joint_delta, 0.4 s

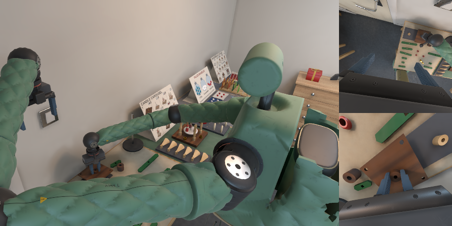R joints 64 15 -81 79 -115 86 84, 818 86 66, 0 0 -100, 36 93 0, 27. L joints 110 58 -90 103 104 -103 46, 742 365 574, 0 0 -100, 0 -100 0, 110. Torso joints 770. Base. Camera -8 764 1051, 42 -75 -50, -85 -52 6

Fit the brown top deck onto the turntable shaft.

R533510519539527546521490
